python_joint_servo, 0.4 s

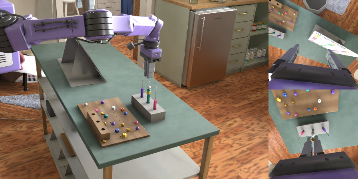R joints 107 47 61 72 -47 -92 60, 628 -353 184, -1 0 -100, 22 98 0, 12. L joints 148 -1 36 72 9 -95 63, 563 43 402, 0 0 -100, 0 100 0, 94. Torso joints 802. Base. Camera -214 -1242 721, 58 68 -45, 77 -64 4
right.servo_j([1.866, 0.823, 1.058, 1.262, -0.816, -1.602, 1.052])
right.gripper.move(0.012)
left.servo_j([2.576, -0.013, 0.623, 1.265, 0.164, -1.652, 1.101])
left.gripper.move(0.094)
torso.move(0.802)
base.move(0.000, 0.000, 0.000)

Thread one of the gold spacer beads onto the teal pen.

right.servo_j([1.864, 0.820, 1.057, 1.248, -0.818, -1.598, 1.047])
right.gripper.move(0.008)
left.servo_j([2.575, -0.014, 0.623, 1.265, 0.165, -1.654, 1.102])
